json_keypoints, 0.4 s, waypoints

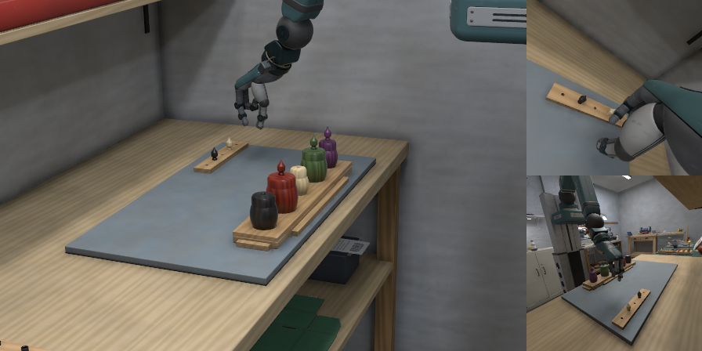R 629 -209 111, -1 0 -100, 93 -36 -1, 15, tips 15 26 124, 15 68 126, 6 43 74. Base. Camera -90 1494 623, 36 -88 -33, -93 -37 -2
{"arm": {"points": [629.6, -208.8, 231.1, 612.5, -202.5, 111.2, 645.1, -215.3, 111.0], "thumb": [15.1, 25.8, 124.1], "index": [15.1, 68.4, 125.6], "middle": [6.4, 43.2, 73.9]}, "base": [0.0, 0.0, 0.000]}

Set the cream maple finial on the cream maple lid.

{"arm": {"points": [708.6, -258.8, 196.4, 692.5, -252.3, 76.4, 724.8, -265.9, 76.4], "thumb": [15.3, 25.6, 124.1], "index": [15.1, 68.2, 125.6], "middle": [6.2, 42.6, 73.4]}, "base": [-0.2, 0.0, 0.001]}
